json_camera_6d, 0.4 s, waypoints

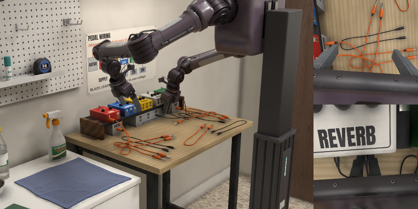R 49 36 2357, -23 86 45, 63 -22 75, 10. L -113 3 1952, 36 77 53, 62 23 -75, 110. Base. Camera 741, 1 -96 -28
{"right": {"position": [0.049, 0.036, 2.357], "rotation": [-0.742, -0.460, 0.488, 0.628, -0.223, 0.745], "gripper": 0.010}, "left": {"position": [-0.113, 0.003, 1.952], "rotation": [0.694, -0.603, 0.394, 0.622, 0.226, -0.750], "gripper": 0.110}, "base": [0.000, 0.000, 0.000]}

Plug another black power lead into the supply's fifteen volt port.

{"right": {"position": [0.046, 0.035, 2.359], "rotation": [-0.733, -0.479, 0.482, 0.631, -0.217, 0.745], "gripper": 0.000}, "left": {"position": [-0.115, 0.004, 1.953], "rotation": [0.693, -0.603, 0.394, 0.622, 0.225, -0.750], "gripper": 0.110}, "base": [0.000, 0.000, 0.000]}
